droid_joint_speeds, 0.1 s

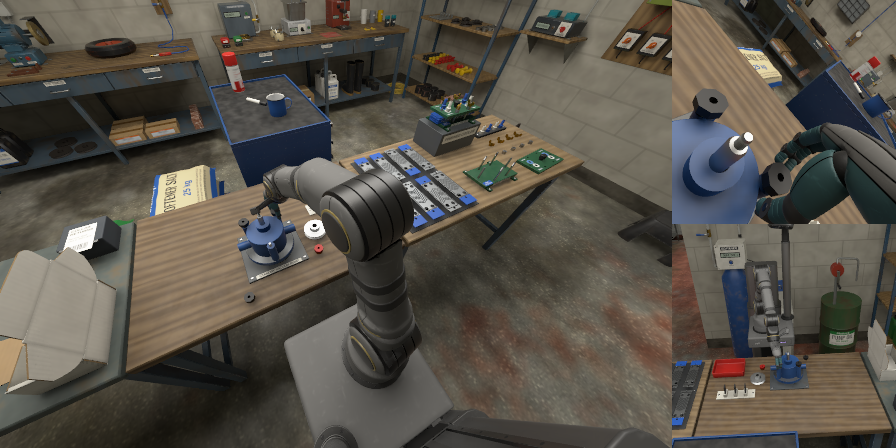R joints -11 13 -2 111 -5 21 9, 524 83 130, -2 1 -100, 100 8 -2, 38, tips 12 14 104, 20 64 105, 6 65 105. Torso joints 513. Base. Camera 7 125 659, 56 -28 -78, -45 -89 0

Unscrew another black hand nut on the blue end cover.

[-0.93, 0.33, -0.62, -0.39, -0.82, 1.04, 2.54, 0.52, 0.000, 0.000, 0.000, 0.000, 0.000, 0.000, 0.000, 0.000, 0.000, 0.000, 0.000, 0.000, 0.00]
